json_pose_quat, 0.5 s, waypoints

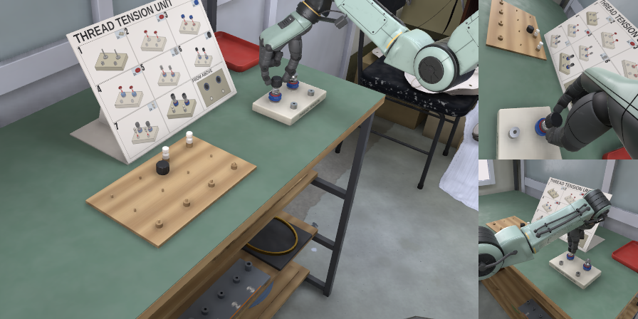R 672 2 92, 0 0 -100, 57 82 0, 17, tips 18 32 149, 23 81 151, 8 54 84, -13 51 75. Camera 4 1029 721, 48 -64 -59, -77 -63 6
{"arm": {"position": [0.672, 0.002, 0.092], "rotation": [0.001, 0.298, 0.955, 0.001], "gripper": 0.017, "thumb": [0.018, 0.032, 0.149], "index": [0.023, 0.081, 0.151], "middle": [0.008, 0.054, 0.084], "ring": [-0.013, 0.051, 0.075]}}

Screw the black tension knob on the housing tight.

{"arm": {"gripper": 0.000, "thumb": [0.004, 0.044, 0.149], "index": [0.037, 0.069, 0.150]}}
